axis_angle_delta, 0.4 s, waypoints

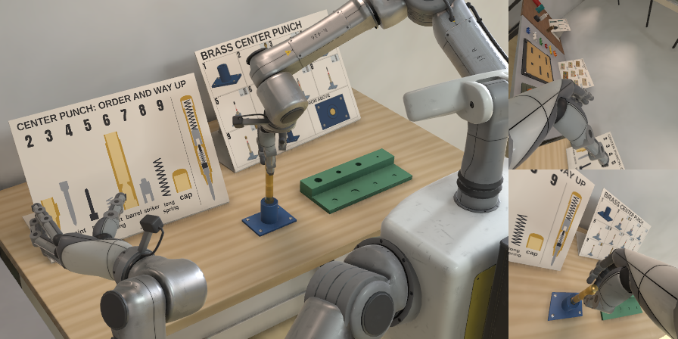R 590 -11 151, -1 -1 -100, 86 -52 0, 22, tips 15 31 135, 26 70 135, 7 69 135, -11 44 71. L 398 493 362, 91 -40 8, -41 -90 13, 104, tips 9 10 133, 25 -112 135, 6 -113 135, -11 -113 131. Base. Camera -581 886 1072, 68 -50 -54, -60 -80 -1

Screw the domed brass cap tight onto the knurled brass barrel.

right position: -0.1 -0.2 0.1; rotation: 0.01 0.00 1.00 51.2; gripper: 2.1; thumb: 0.0 0.0 0.0; index: 0.0 0.0 0.0; middle: 0.0 0.0 0.0; ring: 0.0 0.0 -0.1
left position: 0.0 -0.1 0.0; rotation: 0.52 0.12 0.85 0.1
base: 0.0 0.0 0.0
